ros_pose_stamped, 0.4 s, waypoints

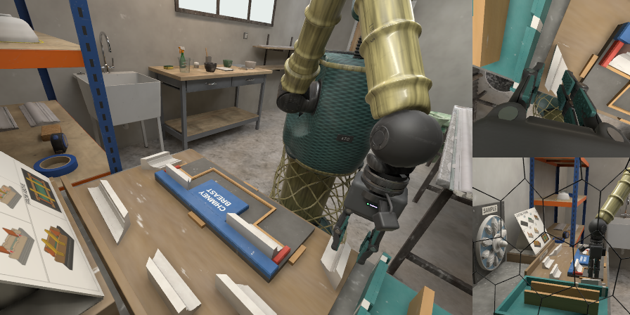R 711 -105 102, 1 0 -100, -44 -90 -1, 36. Camera 1048 -313 447, -86 -11 -49, -18 98 8
pose: {position: {x: 0.7106, y: -0.1049, z: 0.1018}, orientation: {x: -0.974, y: 0.228, z: -0.004, w: 0.003}}
gripper: {position: 0.0359}

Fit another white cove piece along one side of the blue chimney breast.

pose: {position: {x: 0.7124, y: -0.1062, z: 0.0690}, orientation: {x: -0.974, y: 0.228, z: -0.002, w: 0.000}}
